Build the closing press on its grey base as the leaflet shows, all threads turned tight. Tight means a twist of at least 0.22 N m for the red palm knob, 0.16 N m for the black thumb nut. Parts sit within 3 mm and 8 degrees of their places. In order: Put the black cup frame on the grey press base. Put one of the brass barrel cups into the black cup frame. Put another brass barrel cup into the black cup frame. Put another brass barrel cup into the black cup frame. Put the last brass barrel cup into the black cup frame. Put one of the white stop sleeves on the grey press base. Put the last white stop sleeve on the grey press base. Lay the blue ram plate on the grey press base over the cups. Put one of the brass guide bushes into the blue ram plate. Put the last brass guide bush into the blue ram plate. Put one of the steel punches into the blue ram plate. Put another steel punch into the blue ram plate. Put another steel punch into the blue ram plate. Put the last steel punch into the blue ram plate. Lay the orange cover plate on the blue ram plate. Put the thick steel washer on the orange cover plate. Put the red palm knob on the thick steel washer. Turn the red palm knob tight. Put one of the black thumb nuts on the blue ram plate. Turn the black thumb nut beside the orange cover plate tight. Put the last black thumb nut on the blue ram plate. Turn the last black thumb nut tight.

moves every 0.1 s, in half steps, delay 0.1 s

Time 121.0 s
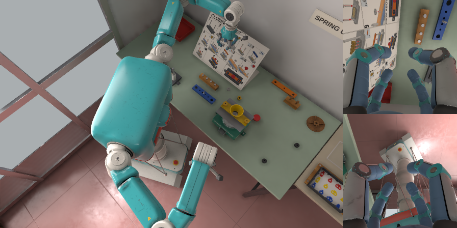C567 R519745296500600500400500506032t500477623i523500623m500523623r476500623e485705233 L561741458501600501509501400037t500525623i525500623m500475624r474500623e501694496

L473494600502496499500e430468502
R498498501 L469494601e436476500
L469496599500496500500
L467496600
L464498599502498499500
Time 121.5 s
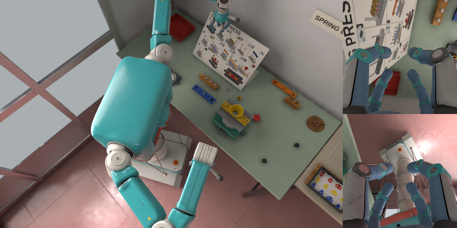C567 R519745296500600500400500506032t500477623i523500623m500523623r476500623e485705233 L553740485501600501513501401037t500525623i525500623m500475624r474500623e482686496

L464498599502496499500
L462498599502496499500
L464498599502496499500
L464498599
L464498599502498499500
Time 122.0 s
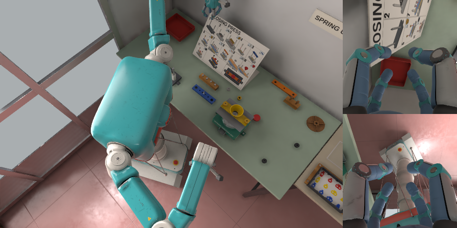C567 R519745296500600500400500506032t500477623i523500623m500523623r476500623e485705233 L544740512502600502516502401037t500525623i525500623m500475624r474500623e473682495

L465502594502496499500
L470514582
L474526573502496499500e506516509
L477540560
L480552549500496500500
